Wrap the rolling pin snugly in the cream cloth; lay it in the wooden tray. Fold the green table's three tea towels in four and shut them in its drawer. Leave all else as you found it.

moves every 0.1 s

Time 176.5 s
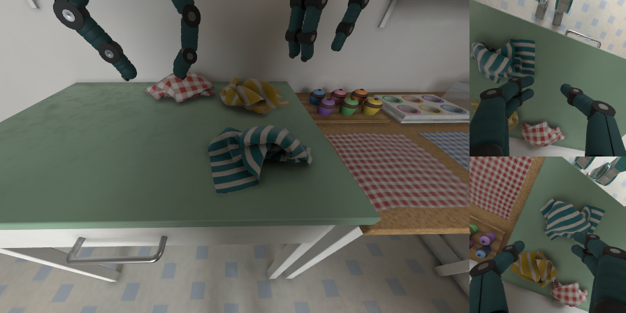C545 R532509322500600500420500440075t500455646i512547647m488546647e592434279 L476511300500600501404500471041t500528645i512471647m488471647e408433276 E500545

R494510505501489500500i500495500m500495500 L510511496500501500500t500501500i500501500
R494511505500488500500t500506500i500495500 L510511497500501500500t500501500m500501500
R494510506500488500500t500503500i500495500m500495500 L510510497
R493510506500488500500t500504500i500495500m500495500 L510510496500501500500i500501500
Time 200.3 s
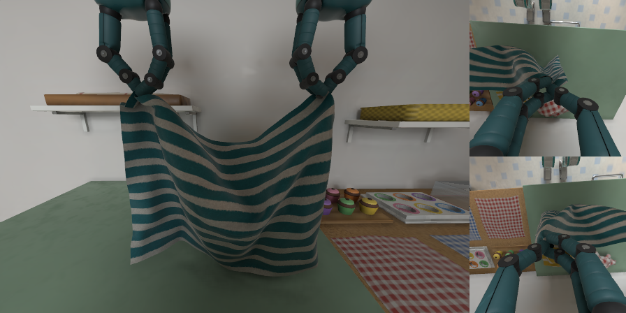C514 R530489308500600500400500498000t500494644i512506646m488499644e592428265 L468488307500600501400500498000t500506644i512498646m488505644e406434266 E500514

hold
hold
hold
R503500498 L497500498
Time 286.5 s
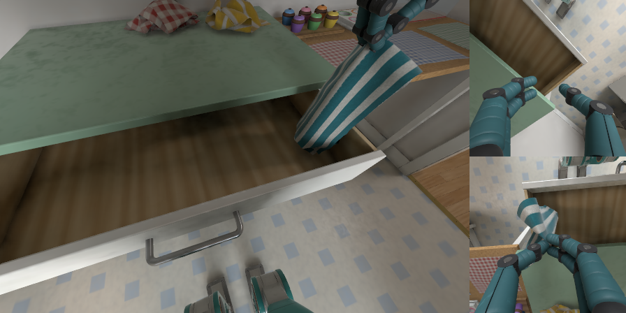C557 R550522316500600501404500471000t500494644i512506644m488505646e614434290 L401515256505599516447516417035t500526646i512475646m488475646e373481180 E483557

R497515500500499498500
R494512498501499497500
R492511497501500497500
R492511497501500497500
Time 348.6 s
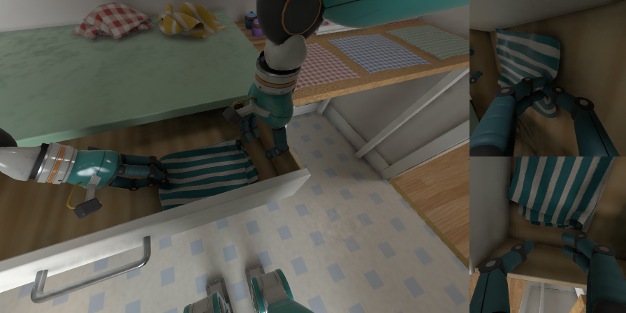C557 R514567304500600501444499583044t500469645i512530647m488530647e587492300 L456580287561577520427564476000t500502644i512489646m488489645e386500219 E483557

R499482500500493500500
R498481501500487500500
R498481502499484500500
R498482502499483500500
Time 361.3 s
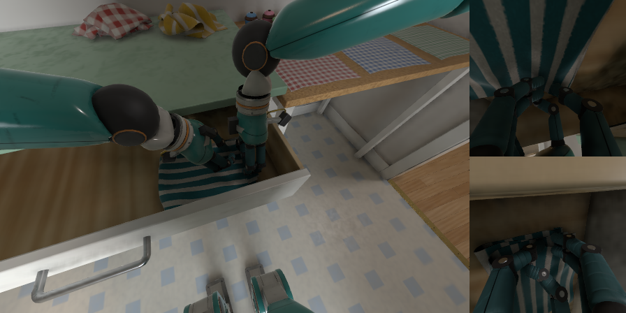C557 R507582298501597475530476408008t500487644i512513646m488512646e574493302 L493580306546582534469479593010t500514645i512487647m488487646e411497252 E483557

Rt500495502
Rt500495502
hold
Rt500495502 L500500501
Rt500495503 L500500503
Rt500494503 L499500506
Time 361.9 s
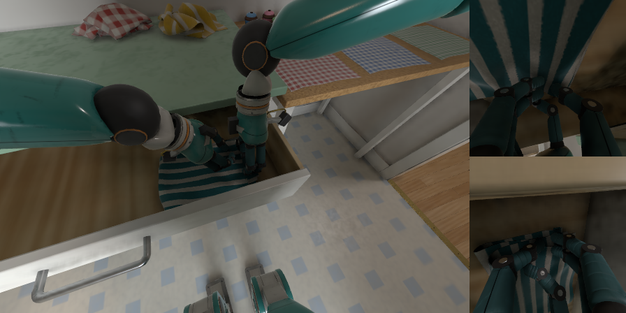C557 R507581298501597475530476408009t500487645i512513646m488512646e574493302 L493580306546582534469479593010t500514645i512487647m488487646e411497252 E483557

L499500507
L500500507
L500500506
L499500506
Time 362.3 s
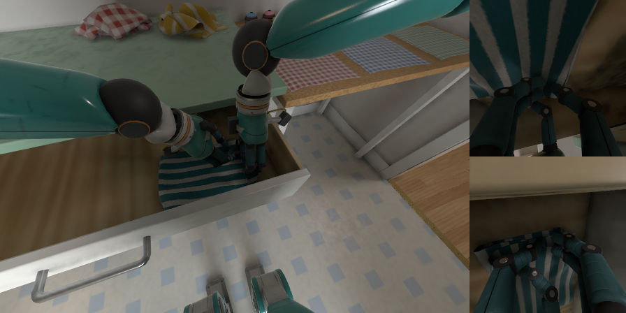C557 R507581298501597475530476408009t500487645i512513646m488512646e574493302 L493580309546582534469479593010t500514645i512487647m488487646e412495253 E483557

Rt500493502 L499500506
L500500507
L499500507
L499500506
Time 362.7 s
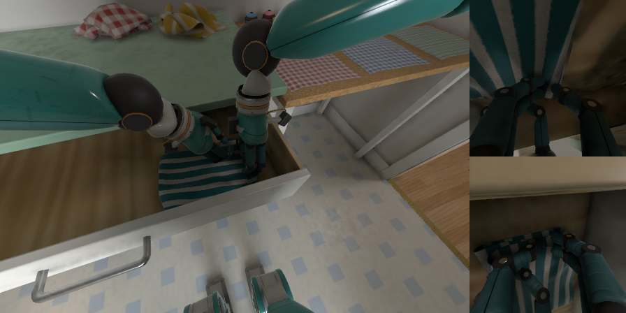C557 R507581298501597475530476408009t500486645i512513646m488512646e574493302 L493580312546582534469479593010t500514645i512487647m488487646e413494255 E483557

Rt500493503 L500500506
L500500506
L500500504
hold
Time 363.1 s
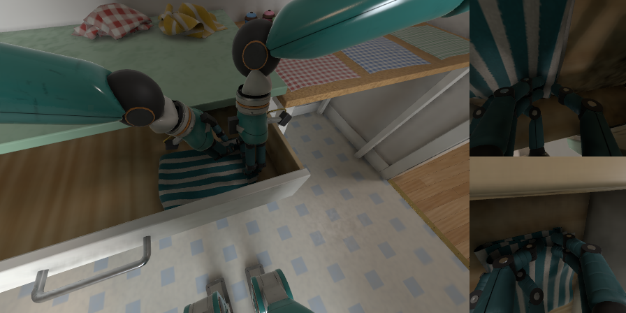C557 R507581298501597475530476408009t500486646i512513646m488512646e574493302 L493580314546582534469479593010t500514645i512487647m488487646e415493256 E483557

hold
L499497501
L500494501
L500493500
Rt500492502 L500494499
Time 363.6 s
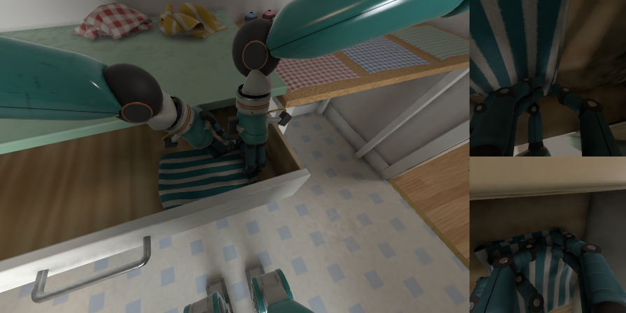C557 R507581298501597475530476408009t500486646i512513646m488512646e574493302 L493578314546582534469479593010t500514645i512487647m488487646e414492256 E483557

L500496494
L501499488
L501501485
L500500486
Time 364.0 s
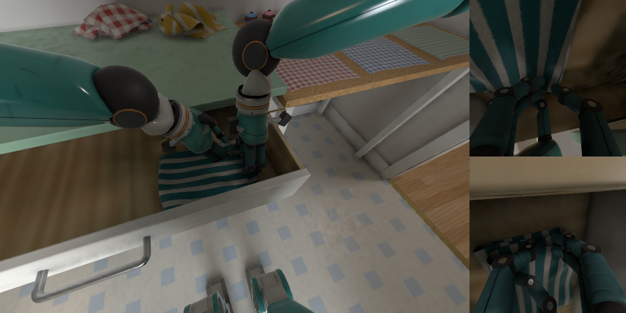C557 R507581298501597475530476408010t500486645i512513646m488512646e574493302 L493577309546582534469479593010t500514645i512487647m488487646e411493254 E483557

L500500486
L501501486
L501503492
Rt500492503 L500505497
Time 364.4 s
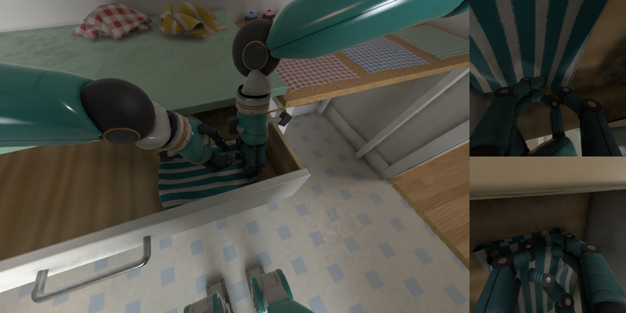C557 R507581298501597475530476408010t500486645i512513646m488512646e574493302 L493577304546582534469479593010t500514645i512487647m488487646e409496251 E483557

L500506500
L500505500
L500503500
Rt500493503
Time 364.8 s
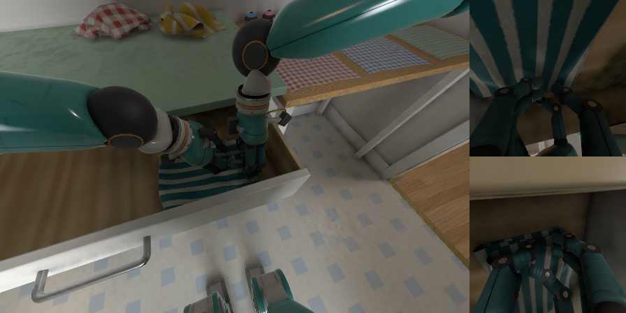C557 R507581298501597475530476408010t500486645i512513646m488512646e574493302 L493579304546582534469479593010t500514645i512487647m488487646e410497251 E483557

hold
hold
L500503501
L500506501
hold
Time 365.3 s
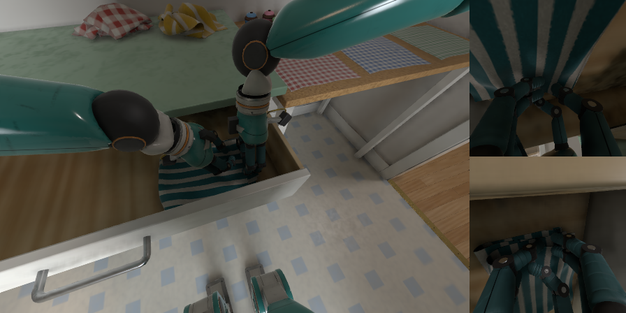C557 R507581298501597475530476408009t500486646i512513646m488512646e574493302 L493580304546582534469479593010t500514645i512488646m488487646e410497251 E483557

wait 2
Li500499500
L499503500
Rt500493502 L499504500
Li500498501
hold
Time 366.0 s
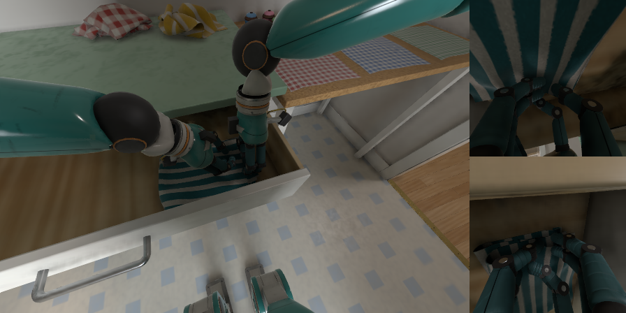C557 R507581298501597475530476408010t500486645i512513646m488512646e574493302 L493581304546582534469479593009t500514645i512489645m488487646e410498251 E483557

Rt500494502 L499503501i500497502
Li500496502
hold
L499503503
L499503506i500495503
L499503508
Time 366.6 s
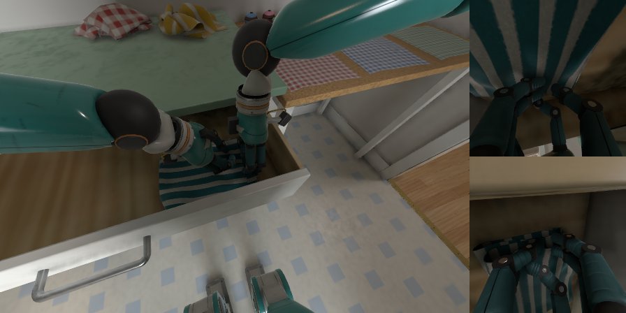C557 R507581298501597475530476408010t500486645i512513646m488512646e574493302 L493581305546582534469480593010t500514645i512488646m488487646e411497252 E483557

L499503508
L498504508
L498504507i500496502
Rt500495502 L498504507
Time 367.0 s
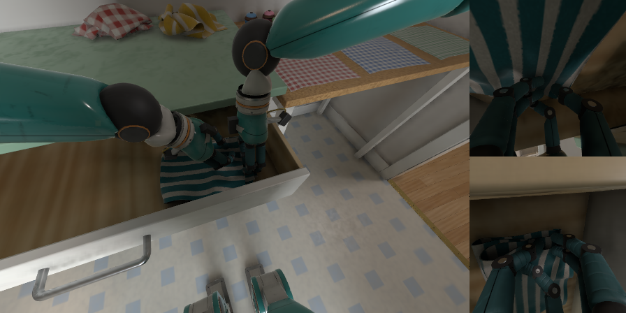C557 R507581298500597476530477408010t500485646i512513646m488512646e574493302 L493580308547582533469480593011t500514645i512486647m488487646e412496254 E483557

L498504508i500497502
L498504509
Rt500496502 L498504509
L498505508i500499501
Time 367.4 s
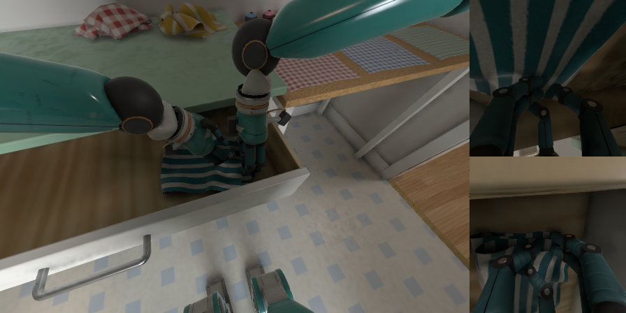C557 R507581298500597476530477408011t500485646i512513646m488512646e574493302 L493580311547582533469480593011t500514645i512485647m488487646e414494255 E483557

L498505508i500500501
Rt500497501 L498505509
Rt500498501 L497505509i500501501
hold
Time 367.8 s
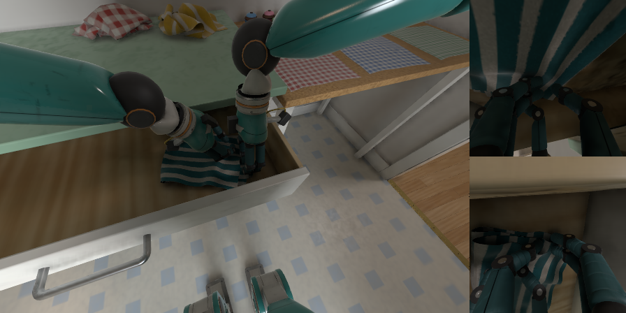C557 R507581298500597476530477408011t500484646i512513646m488512646e574493302 L493580313547582533469480593011t500514646i512484647m488487646e415493257 E483557

Rt500499501 Li500502500
hold
Li500503500
Rt500500501 Li500503500
hold
Li500504500
hold
R502499498t500500499 L497501501
R502492499t500500499 L495493498
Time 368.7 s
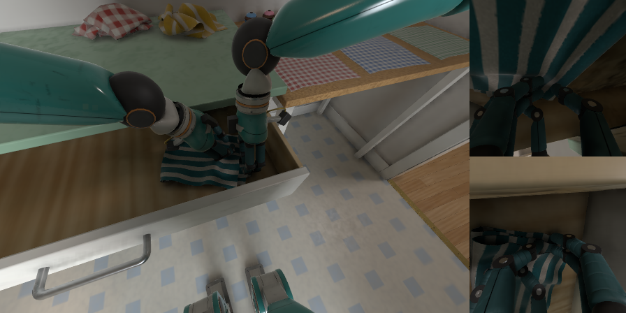C557 R507581298500597475530477408011t500485646i512513646m488512646e575493302 L493580313547582533469480593010t500514646i512487647m488487646e415493257 E483557

R500484501 L495485496i500503499
R499481501t500501500 L497481494i500500499
R500481500t500499500i500502500m500502500 L495481490t500502500i500497500m500499500
R501477502 L491478487i500496500
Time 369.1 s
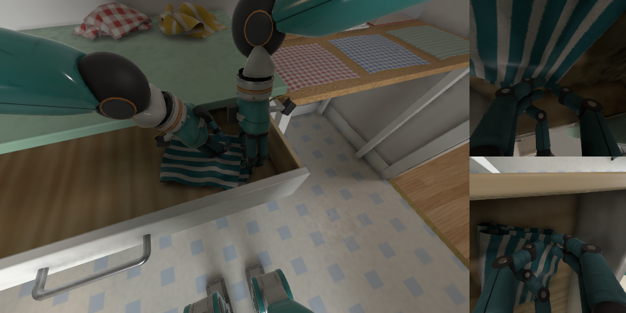C557 R507573298501597475530476408011t500485646i512513646m488513646e576489304 L491572310546582534469479593010t500514646i512488646m488487647e409489255 E483557

R501474502t500497500i500503500m500504500 L487475485t500503500i500495500m500497500e477488490
R501475501 L487474484
R502475501t500497500i500504500m500504500e504484505 L487475484t500504500i500496500m500496500
R502474502e504482505 L487474485t500503500
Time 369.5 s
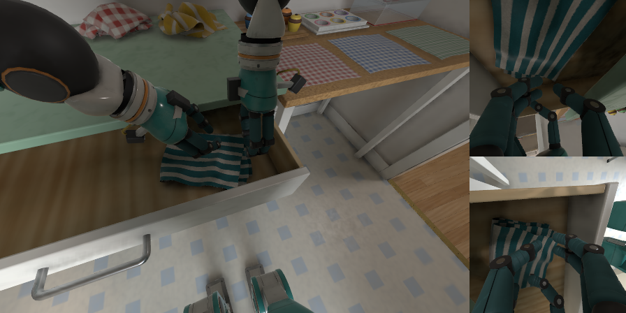C557 R508561299501597476530477408017t500482646i512516646m488516646e579482306 L485561304546582534469479593017t500517646i512484646m488484647e399483250 E483557

R502475502t500497500i500504500m500504500 L487474484t500504500i500496500m500496500
R502475502 L487474484
R502477502501500500500t500498500 L484476485498500501500i500498500
R503481501503500500500 L479480485496499504500
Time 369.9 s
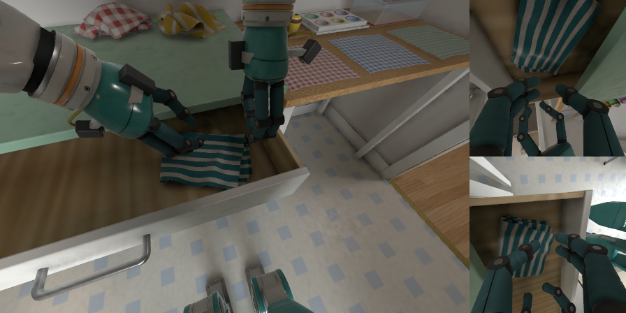C557 R509550300501597476530477407024t500479646i512520646m488520646e581475307 L479549297545583533469479593024t500521646i512480646m488480647e391474245 E483557

R504483501505500500500 L475482485495499506500
R504483501506500500500 L474483485494499507500
R504483502507499500500 L474482486494499507500
R504484501507499500500 L475482486494499507500
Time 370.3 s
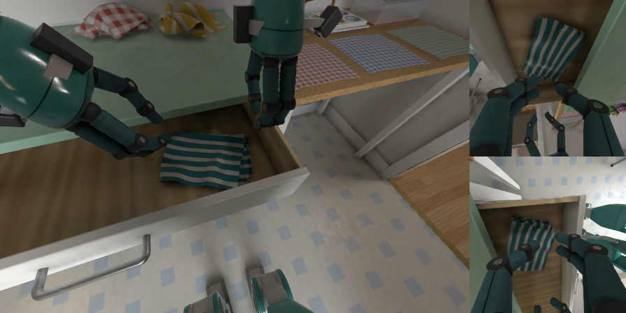C557 R511542301500599486531486406024t500479646i512520646m488520646e584470308 L467541290537589528469484594025t500521646i512480646m488480647e385462241 E483557

R504484501506500500500 L475482485494499507500
R504483501506500500500 L475482485494499507500
R504483502506500500500 L474482486494499507500
R504484501507500500500 L475483486494499507500
